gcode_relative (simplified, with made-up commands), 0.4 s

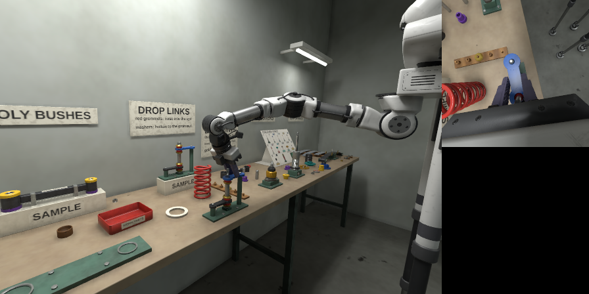R 691 360 890, -3 -50 -87, -100 5 0, 25. Base. Camera 192 983 1119, 67 -73 -15, -74 -68 2

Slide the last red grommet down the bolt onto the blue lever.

G91 G1 X1.6 Y-1.4 Z5.8 A0.0 B0.0 C0.0 S37.5
